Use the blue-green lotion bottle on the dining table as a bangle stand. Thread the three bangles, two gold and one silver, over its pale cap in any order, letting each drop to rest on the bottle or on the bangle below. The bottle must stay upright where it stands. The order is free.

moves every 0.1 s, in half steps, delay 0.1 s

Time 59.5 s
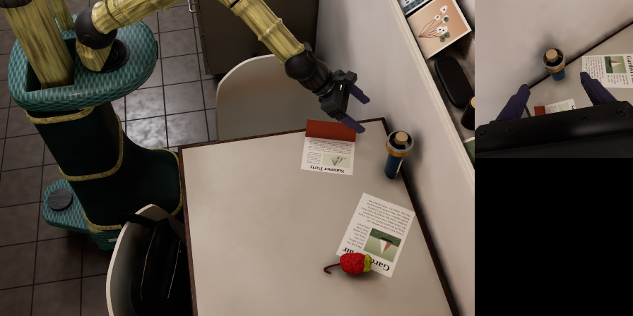C556 R565786466571568482474501403087e468704514

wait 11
R497498497
hold
R500500497
hold
hold
R500500500
done
